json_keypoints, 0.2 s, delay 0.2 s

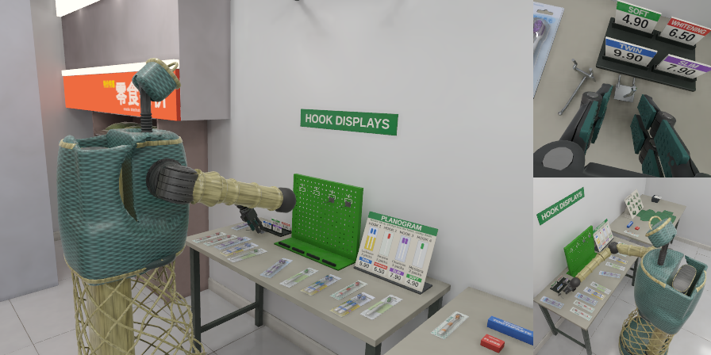R 775 266 41, 55 3 -84, 5 -100 -1, 38. Base. Camera -499 -1481 798, 59 78 -21, 80 -60 2
{"arm": {"points": [709.1, 262.2, 141.8, 773.2, 295.1, 41.6, 776.1, 237.2, 41.1]}, "base": [0.0, 0.0, 0.000]}

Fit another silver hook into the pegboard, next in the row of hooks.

{"arm": {"points": [712.5, 258.1, 141.1, 775.4, 280.7, 40.0, 778.4, 246.8, 40.0]}}
